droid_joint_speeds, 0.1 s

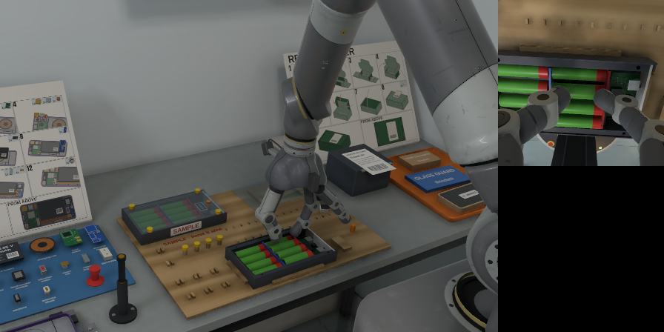R joints -26 33 -30 119 21 41 51, 526 7 67, 1 3 -100, 3 -100 -3, 24, tips 0 -23 177, 30 125 157, 0 24 180, -30 125 157. Torso joints 756. Camera -261 594 720, 75 -47 -47, -49 -87 7

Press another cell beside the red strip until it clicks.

[0.04, 0.06, 0.06, 0.04, 0.11, -0.12, -0.03, 0.89, 0.000, 0.000, 0.000, 0.000, 0.000, 0.000, 0.000, -0.011, -0.004, 0.000, 0.000, 0.000, 0.000]
